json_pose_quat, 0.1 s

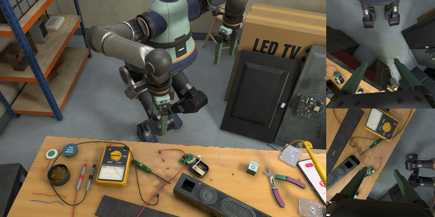R 486 -430 924, 0 0 -100, -92 40 0, 80. L 410 -28 943, 0 0 -100, 0 100 0, 80. Camera 868 -744 1521, -51 44 -74, 65 76 0
{"right": {"position": [0.486, -0.430, 0.924], "rotation": [0.001, 0.547, -0.837, -0.001], "gripper": 0.080}, "left": {"position": [0.410, -0.028, 0.943], "rotation": [0.000, -0.001, 1.000, 0.000], "gripper": 0.080}}

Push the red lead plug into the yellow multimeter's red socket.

{"right": {"position": [0.486, -0.430, 0.905]}, "left": {"position": [0.410, -0.029, 0.924]}}
